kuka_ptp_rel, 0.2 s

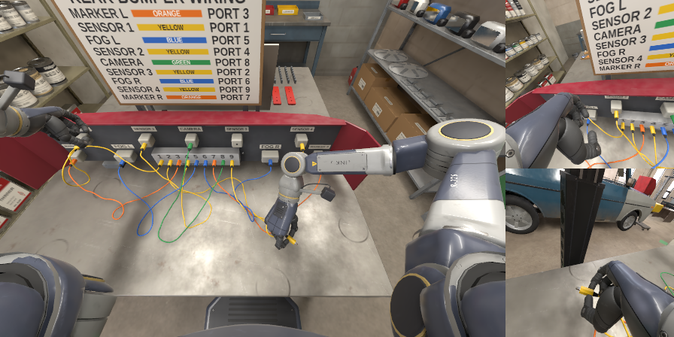R joints 30 88 -117 98 -52 73 103, 266 -109 879, -25 -28 -93, -73 68 -1, 2, tips 18 34 106, 18 58 108, 6 45 62, -10 43 56, -22 42 51. L joints 84 73 -53 97 -109 85 -142, 473 446 1104, 19 -32 -93, -87 -50 0, 15, tips 18 -26 106, 17 -69 107, 6 -44 74, -10 -41 66, -22 -40 59. Torso joints 581. Base. Head 0 52. Camera 108 0 1435, 61 0 -79, 0 -100 0

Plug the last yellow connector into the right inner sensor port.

R: PTP_REL {A1 -8.41, A2 1.56, A3 1.83, A4 -3.99, A5 -0.83, A6 5.42, A7 -3.33}
R: GRIP(0.0)
L: PTP_REL {A1 0.02, A2 0.01, A3 0.02, A4 0.05, A5 0.01, A6 0.02, A7 0.03}
